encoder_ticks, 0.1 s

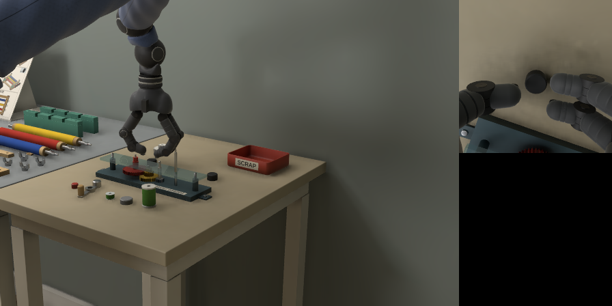R joints 120 14 -125 97 -60 25 -128, 788 -2 29, 0 0 -100, 48 -88 0, 27, tips 0 -26 158, 15 23 160, -15 23 160. Torso joints 548. Base. Camera -244 -1187 506, 72 64 -29, 67 -74 2
3411,2203,625,3150,1370,2337,597,27,0,-26,158,15,23,160,-15,23,160,548,0,0,2048

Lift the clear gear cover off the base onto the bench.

3420,2203,628,3147,1363,2349,593,26,0,-26,158,15,24,160,-15,23,160,548,0,0,2048
